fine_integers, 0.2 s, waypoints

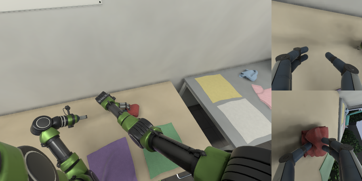R 536 69 821, 15 -81 -56, 10 -56 83, 26, tips 0 -22 145, 12 21 146, -12 21 146. L 419 371 900, 46 0 -89, 22 -97 12, 45, tips 0 32 146, 12 -31 147, -12 -31 146. Base. Head 0 52. Camera 109 2 1598, 62 0 -78, 0 -100 0
53572,6922,82116,21631,1923,1046,2590,0,-2224,14529,1152,2065,14632,-1152,2088,14603,41910,37133,89982,29686,3830,7178,4535,0,3177,14571,1151,-3066,14697,-1152,-3071,14648,0,0,0,6,8999

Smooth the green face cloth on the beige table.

53572,7122,82116,21632,1926,1038,2904,0,-2358,14528,1151,2279,14682,-1152,2188,14603,41932,37138,89967,29684,3895,7096,4511,0,3135,14567,1151,-3002,14690,-1151,-3030,14642,1,7,0,36,9006
